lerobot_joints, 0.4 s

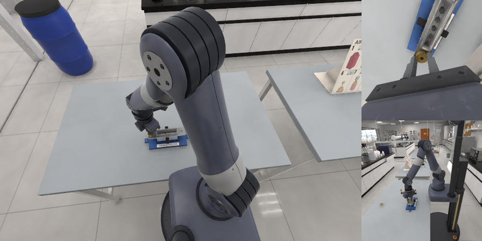R joints -40 35 104 -1 41 91, 357 243 97, 0 -1 -100, -77 -63 1, 29. Torso joints 575. Base. Head -7 58. Camera 9 146 735, 52 -6 -85, -12 -99 0
{"j1.pos": -39.6, "j2.pos": 35.4, "j3.pos": 103.7, "j4.pos": -0.8, "j5.pos": 41.2, "j6.pos": 90.9, "grip.pos": 26, "t1.pos": 574.6, "forward.pos": 0.0, "left.pos": 0.0, "turn_left.pos": 0.0, "pan.pos": -6.9, "tilt.pos": 58.3}

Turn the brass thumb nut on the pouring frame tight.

{"j1.pos": -39.5, "j2.pos": 35.3, "j3.pos": 103.7, "j4.pos": -0.5, "j5.pos": 41.0, "j6.pos": 145.2, "grip.pos": 23, "t1.pos": 574.7, "forward.pos": 0.0, "left.pos": 0.0, "turn_left.pos": 0.0, "pan.pos": -7.0, "tilt.pos": 58.3}
